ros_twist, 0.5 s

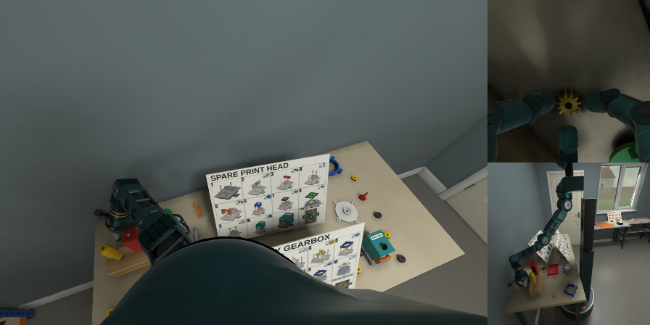R 443 317 30, 0 0 -100, 56 -83 0, 32, tips 0 -25 152, 21 12 152, -21 12 152. Base. Camera 100 -16 856, 55 -13 -82, -23 -97 0

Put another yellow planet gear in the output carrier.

twist: {linear: {x: 0.000, y: 0.000, z: -0.022}, angular: {x: 0.00, y: 0.00, z: 0.00}}
gripper: {position: 0.032}
thumb: {thumb_x: 0.000, thumb_y: 0.000, thumb_z: 0.000}
index: {index_x: 0.000, index_y: 0.000, index_z: 0.000}
middle: {middle_x: 0.000, middle_y: 0.000, middle_z: 0.000}
cmd_vel: {linear: {x: 0.000, y: 0.000}, angular: {z: 0.000}}
